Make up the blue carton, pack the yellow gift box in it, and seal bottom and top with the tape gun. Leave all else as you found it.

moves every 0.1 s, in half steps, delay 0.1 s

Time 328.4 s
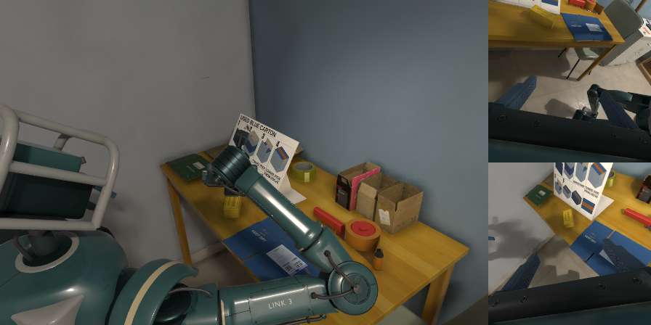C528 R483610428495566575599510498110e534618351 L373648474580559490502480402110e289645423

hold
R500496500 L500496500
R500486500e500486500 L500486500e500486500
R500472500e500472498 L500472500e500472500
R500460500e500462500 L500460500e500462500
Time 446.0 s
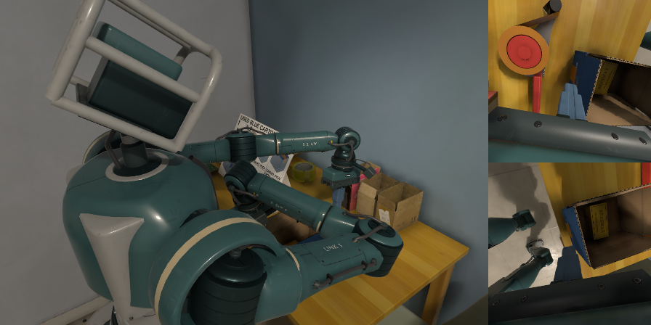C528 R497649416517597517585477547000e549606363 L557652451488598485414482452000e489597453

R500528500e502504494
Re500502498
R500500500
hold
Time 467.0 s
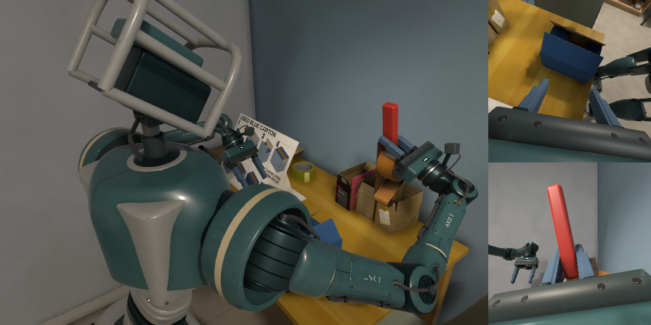C528 R583593448445459572583480552022e562627355 L497633468543575449424500435071e399609490

B478529490
B477531490
B476531490
B478529490
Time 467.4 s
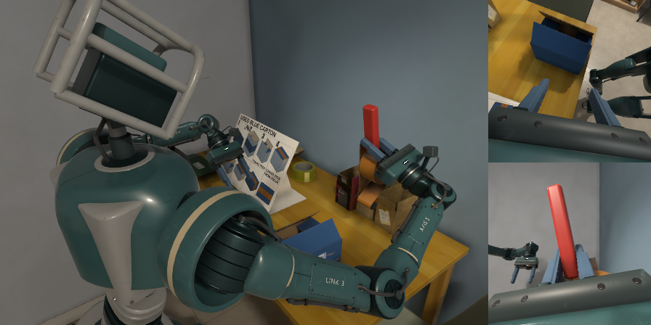C528 R568592446447459574585480549022e542627354 L482633468542575448422500437071e384609494

B481525491
B485519494
B491512496
B497505498
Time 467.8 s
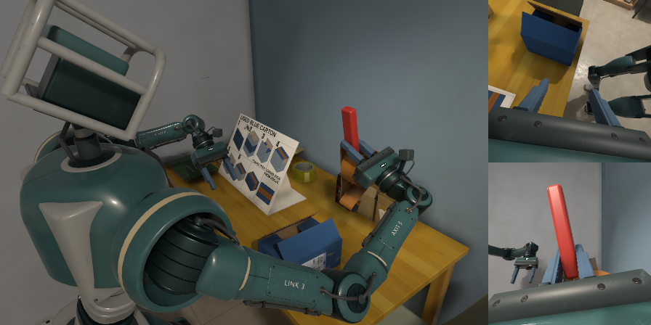C528 R556592445449459575586480547022e530627353 L471633469541574447421500439071e375609496

hold
hold
R498496500502498498500
R496496500
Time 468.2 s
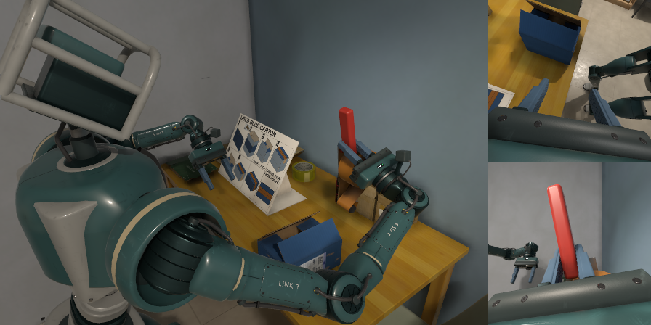C528 R556592444449459575586480547022e530626353 L471633469541575447421500439071e375609496

hold
hold
hold
R497520512500500500500 L535500474502482502513
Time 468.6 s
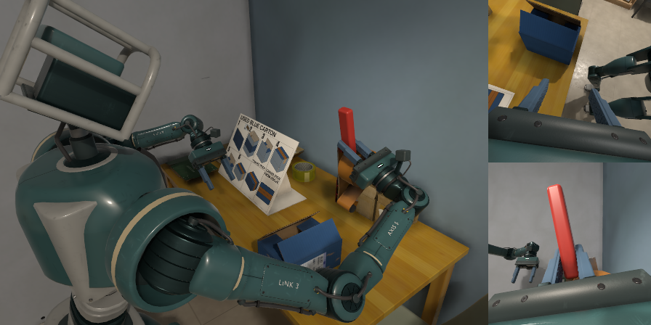C528 R556592445448459575585479548022e530626354 L471633469541575447421500439071e375609496

R493544526500500502500 L568500449502462506526
R493554532 L581500438502456506500
R493550530498500502500 L579500440502456506525
R491548530498502502500 L576500443502456506500
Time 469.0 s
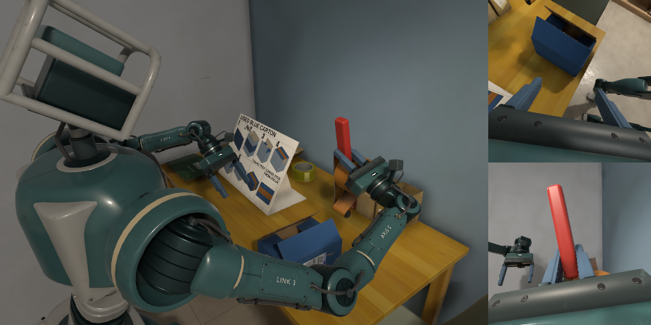C528 R555602450449458575586481548022e528628358 L485633459550577461439499421097e384611497

R491546528498502502500 L572502445502460504500
R495528516 L562508451502468504500
R498508504 L552514458502478502500
R500498500 L546516462502482502500
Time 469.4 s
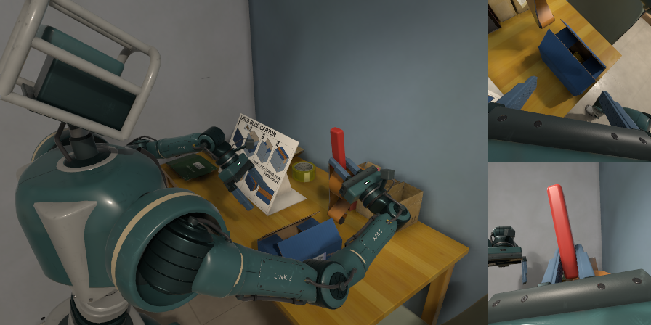C528 R554610454450458576586483547022e526629362 L501635447556580478465499406109e407614493

L545518466502484502500
L543518466502484502500
L542518464500484502500
L542516464500482502500
